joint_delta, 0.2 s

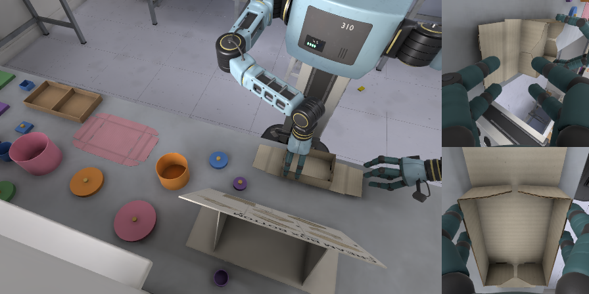R joints 80 5 -91 84 -98 83 66, 418 84 47, -2 8 -100, -97 -25 0, 107, tips 19 -62 131, 19 61 131, -19 61 131, -19 -62 131. L joints 101 105 -121 116 -48 57 -84, 363 304 80, 21 -75 -63, 19 -60 78, 34, tips 18 25 131, 19 -25 131, -19 -25 131, -19 24 131. Torso joints 649. Base. Camera 930 138 781, -46 -32 -82, -56 83 -1

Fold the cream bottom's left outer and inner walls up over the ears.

R474568529547513447470485t500514503i500480503m500478503r500522503 L504496489483520511456501t500500500i500500500m500499501r500500500 B500500500
